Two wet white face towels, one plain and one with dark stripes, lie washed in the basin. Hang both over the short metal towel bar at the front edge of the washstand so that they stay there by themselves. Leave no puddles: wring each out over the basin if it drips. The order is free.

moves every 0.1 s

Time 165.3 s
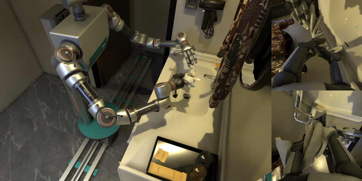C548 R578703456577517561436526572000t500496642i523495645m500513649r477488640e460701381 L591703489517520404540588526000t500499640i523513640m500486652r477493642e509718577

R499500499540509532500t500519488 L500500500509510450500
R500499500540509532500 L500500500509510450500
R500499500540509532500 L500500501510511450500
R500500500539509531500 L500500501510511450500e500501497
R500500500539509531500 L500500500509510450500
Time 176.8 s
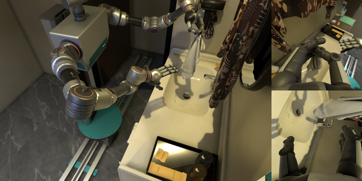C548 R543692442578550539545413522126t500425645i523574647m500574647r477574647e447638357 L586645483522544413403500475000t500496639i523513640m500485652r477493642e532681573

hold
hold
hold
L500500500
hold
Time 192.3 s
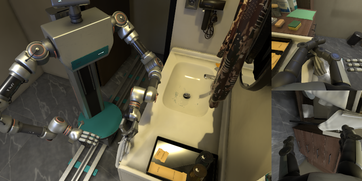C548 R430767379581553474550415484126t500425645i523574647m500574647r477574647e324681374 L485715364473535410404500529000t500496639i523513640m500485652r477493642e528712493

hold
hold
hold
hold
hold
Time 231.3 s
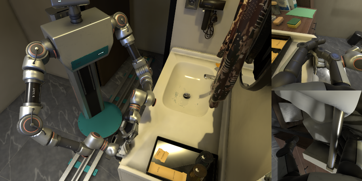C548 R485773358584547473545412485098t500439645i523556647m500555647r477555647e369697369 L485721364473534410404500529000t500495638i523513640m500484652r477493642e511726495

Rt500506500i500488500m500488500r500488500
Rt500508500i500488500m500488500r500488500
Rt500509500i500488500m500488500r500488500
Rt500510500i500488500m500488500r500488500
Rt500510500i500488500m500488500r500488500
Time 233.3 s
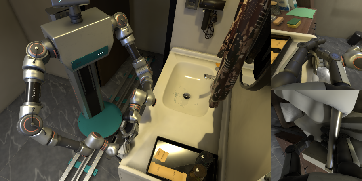C548 R486773358583549474547413485021t500482643i523521647m500520647r477520647e370696368 L485721364473534410404500529000t500495638i523513640m500484652r477493642e511726495

R501500500r500505501 Lm500531486
Rm500502500
Ri500499500m500499500r500498500
R500499500m500496499r500495499
Ri500498500m500495499
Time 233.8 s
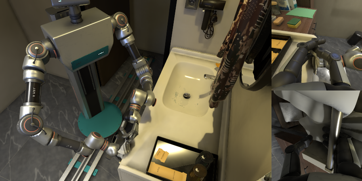C548 R486773358583549473546413485026t500480645i523523648m500523648r477523647e370696368 L485720364473534410404500529000t500495638i523513640m500484652r477493642e511726495

Ri500497499
Ri500497499
Ri500497499
R500499500
hold
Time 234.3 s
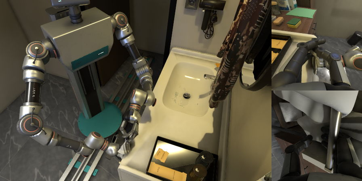C548 R486772358583549473546413485023t500479645i523520647m500520647r477520647e369696368 L485720364473534410404500529000t500495638i523513640m500484652r477493642e511726495

R501499500
hold
hold
hold
R500499499
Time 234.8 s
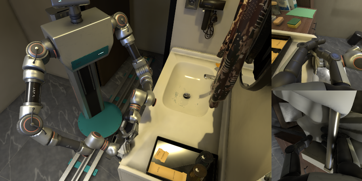C548 R486772358583549473546413485022t500479645i523519646m500520647r477520647e370696368 L485720364473534410404500529000t500495638i523513640m500484652r477493642e511726495

hold
hold
hold
R501499500
hold
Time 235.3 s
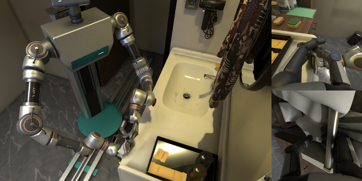C548 R486772358583549473546413485022t500479645i523519646m500520647r477520647e370696368 L485720364473534410404500529000t500495638i523513640m500484652r477493642e511726495

hold
hold
R500499500
Rr500499500
hold
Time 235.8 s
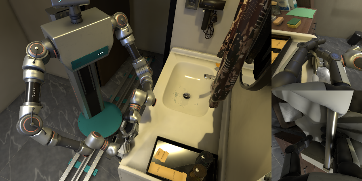C548 R486771358583549473546413485022t500479645i523519646m500519647r477519647e370696368 L485720364473534410404500529000t500495638i523513640m500484652r477493642e511726495

R501499500
hold
hold
hold
R500499500
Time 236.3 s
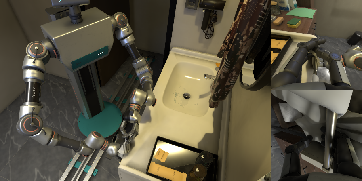C548 R487771358583549473546413485022t500479645i523519646m500519647r477519647e370696368 L485720364473534410404500529000t500495638i523513640m500484652r477493642e511726495

hold
Rr500501500
Ri500501501
hold
hold
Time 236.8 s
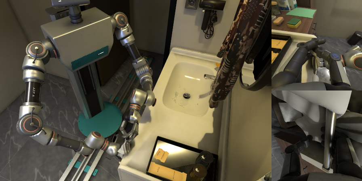C548 R487771358583549473546413485022t500479645i523520647m500519647r477519647e370695368 L485720364473534410404500529000t500495638i523513640m500484652r477493642e511726495

hold
Ri500500499
hold
hold
hold
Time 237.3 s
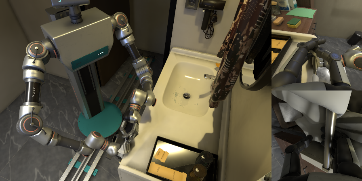C548 R487771358583549473546413485022t500479645i523519646m500519647r477519647e370695368 L485720364473534410404500529000t500495638i523513640m500484652r477493642e511726495

Rt500495500i500505500m500504499r500505499
Rt500489500i500512500m500512499r500512499
R499500500t500485500i500520500m500519499r500520499
Rt500482500i500525499m500525499r500525499
R499500500t500481500i500528498m500528498r500529498
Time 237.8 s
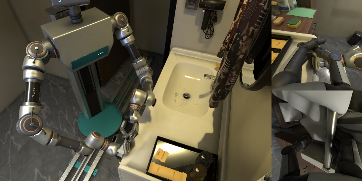C548 R486771358583549473546413485051t500466645i523536647m500535646r477536646e370696368 L485721364473534410404500529000t500495638i523513640m500484652r477493642e511726495

Rt500480500i500530496m500531497r500530497
R499498501t500480500i500531494m500532495r500531495
Rt500482500i500530493m500530493r500528494
Rt500487500i500523494m500523494r500521495
R498493501m500515495r500512496
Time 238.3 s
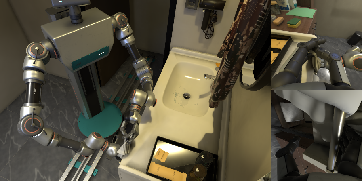C548 R486774358583550474547413485112t500441645i523571643m500571643r477574643e370696368 L485721363473534410404500529000t500495638i523513640m500484652r477493642e511726495

Ri500509497m500509497r500505499
R497493501t500498499i500505498m500504498r500499500
Ri500502499m500501499r500497501
Ri500499500m500498500r500494502
R498494501i500498500m500497500r500494502
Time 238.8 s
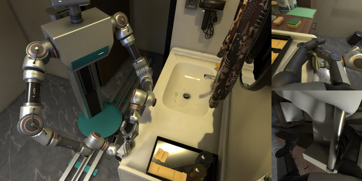C548 R486774358583550473547413485116t500438645i523572644m500572644r477572644e370696368 L485721363473534410404500529000t500495638i523513640m500484652r477493642e511726495

R497495502i500497500m500497500r500494501
Ri500498500m500498500r500494501
Ri500498500m500499500r500495501
R498497501i500499500m500499500r500496501
R498498501i500499500r500497501
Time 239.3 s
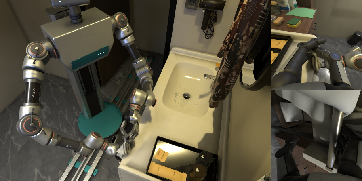C548 R485773358583549473546413485107t500437645i523562646m500562646r477562646e369696368 L485721363473534410404500529000t500495638i523513640m500484652r477493642e511726495

R498499501
R498499501i500501500
R498499501
R498500501
Rr500501500
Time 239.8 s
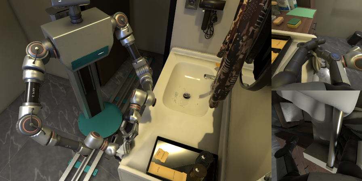C548 R485773359583549473546413485106t500437645i523561647m500561646r477559647e368697369 L485721364473534410404500529000t500495638i523513640m500484652r477493642e511726495

R497500501t500497501i500504500m500505500r500504500
R490499504501500502500t500492500i500511499m500511499r500511499
R481497508501500504500t500490501i500516499m500512500r500514500 L500499500
R477497509501500504500t500493501i500515498m500512499r500513499e487484493 L500493500
R477497509501500504500t500495500i500510498m500511498r500511498 L500488501
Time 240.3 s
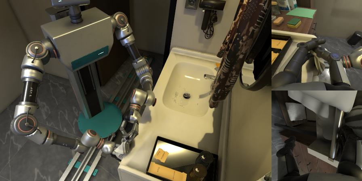C548 R478772361581553474550415484126t500428645i523576646m500574646r477574647e364692367 L485719364473534410404500529000t500495638i523513640m500484652r477493642e511726494

R477497509502500505500t500496499m500505499r500503499 L500486500
R477497509502499505500t500497499m500498501r500498500 L500486500
R475498510502499505500i500500501m500495502r500496501 L499485500
R473500511502500506500i500498500m500495501e487484495 L500486500t500490494i500499501m500530486r500499500
R469501513i500496501e481490499 L500491500t500496498i500496503m500526489r500496502
